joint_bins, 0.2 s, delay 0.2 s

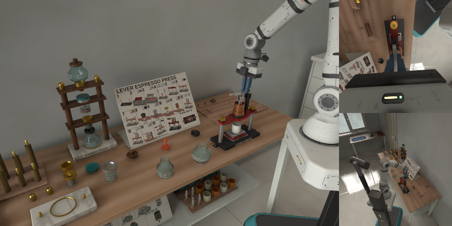R joints 41 4 133 7 42 94, 339 -216 252, 6 5 -100, -64 76 0, 8. Torso joints 539. Base. Camera 536 899 717, 13 -87 -47, -99 -13 -2

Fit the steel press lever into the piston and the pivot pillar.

128 128 129 128 127 128 1 128 128 128 128
